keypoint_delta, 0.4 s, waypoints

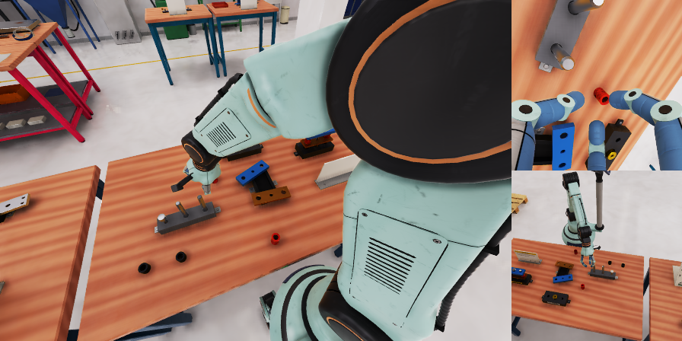R -173 491 352, -28 92 28, -28 -36 89, 31, tips 0 -23 146, 20 11 146, -20 12 147. Base. Head -20 52. Camera 658, 0 78 62, 100 0 0

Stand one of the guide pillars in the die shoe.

R482495467505502481503510483t500501500i500500500m500500500 B500500500
